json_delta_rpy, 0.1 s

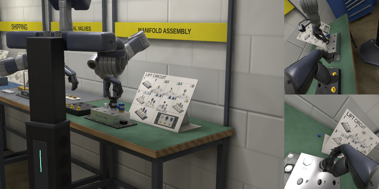R 482 28 143, 0 1 -100, 78 -63 -1, 24, tips 15 27 124, 23 67 125, 6 66 125, -10 43 56, -22 42 51. L 433 308 180, 0 0 -100, -12 99 0, 50, tips 15 -14 125, 24 -79 125, 7 -79 125, -10 -40 66, -22 -39 60. Base. Camera -1443 -1138 571, 88 45 -18, 45 -89 0

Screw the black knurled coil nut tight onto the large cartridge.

{"right": {"rotation": {"roll": 0.0, "pitch": 0.3, "yaw": -7.6}, "grip": 0.10, "thumb": {"thumb_x": 0.0, "thumb_y": 0.9, "thumb_z": -1.0}, "middle": {"middle_x": 0.3, "middle_y": -1.5, "middle_z": -1.1}}}
